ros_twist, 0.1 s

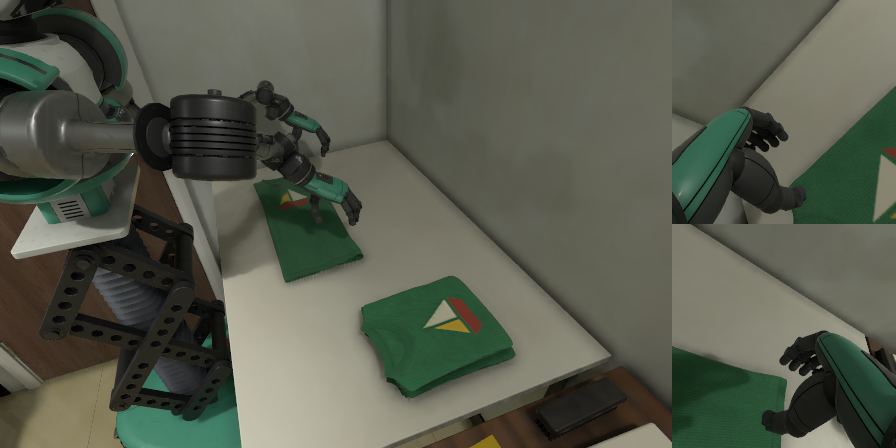R 484 -99 883, 0 1 -100, 97 -25 0, 61, tips 15 9 124, 21 84 125, 4 85 125, -13 85 121, -28 87 110. L 516 238 884, 0 -1 -100, -97 24 0, 60, tips 15 -9 124, 21 -84 125, 4 -85 125, -13 -85 121, -27 -87 109. Base. Camera 305 -790 1419, 20 76 -62, 95 -31 -8

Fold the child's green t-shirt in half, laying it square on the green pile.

right_twist: {linear: {x: -0.051, y: 0.047, z: -0.001}, angular: {x: 0.03, y: -0.01, z: -0.37}}
right_gripper: {position: 0.061}
right_thumb: {thumb_x: 0.000, thumb_y: 0.000, thumb_z: 0.000}
right_index: {index_x: 0.000, index_y: 0.000, index_z: 0.000}
right_middle: {middle_x: 0.000, middle_y: 0.000, middle_z: 0.000}
right_ring: {ring_x: 0.000, ring_y: 0.000, ring_z: 0.000}
right_little: {little_x: 0.000, little_y: 0.000, little_z: 0.000}
left_twist: {linear: {x: 0.002, y: -0.048, z: 0.004}, angular: {x: -0.04, y: 0.01, z: -0.35}}
left_gripper: {position: 0.060}
left_thumb: {thumb_x: 0.000, thumb_y: 0.000, thumb_z: 0.000}
left_index: {index_x: 0.000, index_y: 0.000, index_z: 0.000}
left_middle: {middle_x: 0.000, middle_y: 0.000, middle_z: 0.000}
left_ring: {ring_x: 0.000, ring_y: 0.000, ring_z: 0.000}
left_little: {little_x: 0.000, little_y: 0.000, little_z: 0.000}
cmd_vel: {linear: {x: 0.000, y: 0.000}, angular: {z: 0.00}}
